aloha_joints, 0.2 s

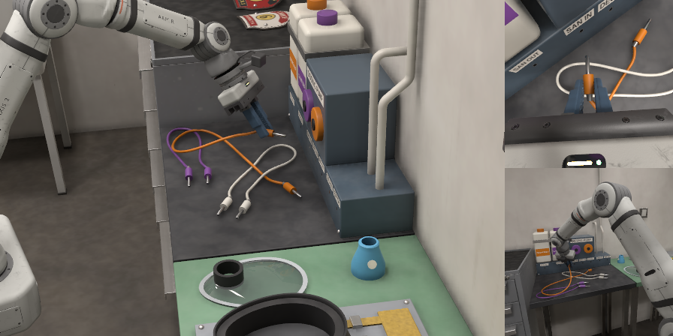R joints -8 31 88 -36 47 80, 714 -1 879, 36 -38 -85, -76 -65 -2, 14. Torso joints 324. Base. Camera 9 -1464 1677, 37 80 -48, 90 -44 -4
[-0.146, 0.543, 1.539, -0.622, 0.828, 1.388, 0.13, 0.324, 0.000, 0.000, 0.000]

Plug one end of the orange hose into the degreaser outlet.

[-0.212, 0.573, 1.487, -0.594, 0.776, 1.276, 0.00, 0.324, 0.000, 0.000, 0.000]
